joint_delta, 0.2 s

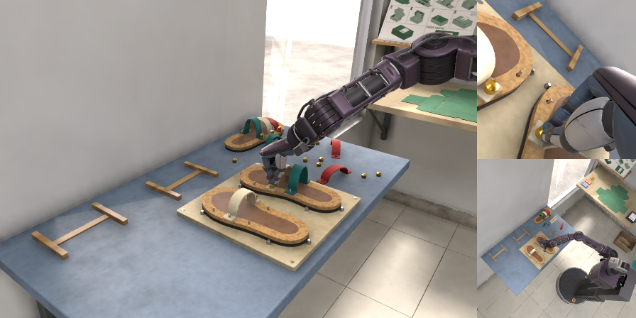R joints 86 6 -118 59 58 -50 83, 649 -2 50, 3 0 -100, 99 -12 3, 0, tips 11 34 105, 15 41 105, 6 37 57, -8 34 50, -18 34 46. Torso joints 713. Base. Camera 339 784 513, 41 -80 -44, -89 -46 2

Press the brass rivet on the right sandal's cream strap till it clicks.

R490496499490505504492500t502510497i500492497m500500501r500501501l500500501 T499 B500500500
